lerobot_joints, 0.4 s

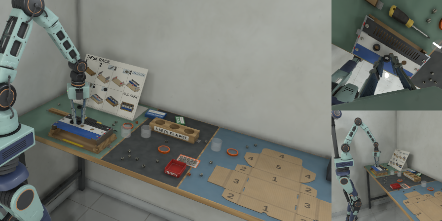R joints 1 26 -13 124 11 31 112, 413 -84 109, 0 1 -100, 71 -70 -1, 24. Torso joints 427. Base. Camera -824 -1027 962, 83 33 -45, 41 -91 9
{"j1.pos": 1.5, "j2.pos": 25.9, "j3.pos": -12.7, "j4.pos": 124.1, "j5.pos": 11.5, "j6.pos": 31.2, "j7.pos": 112.0, "grip.pos": 17, "t1.pos": 427.2, "forward.pos": 0.0, "left.pos": 0.0, "turn_left.pos": 0.0}

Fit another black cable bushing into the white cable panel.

{"j1.pos": 3.2, "j2.pos": 26.6, "j3.pos": -13.7, "j4.pos": 123.1, "j5.pos": 11.0, "j6.pos": 31.4, "j7.pos": 110.2, "grip.pos": 0, "t1.pos": 427.1, "forward.pos": -0.1, "left.pos": -0.2, "turn_left.pos": 0.0}
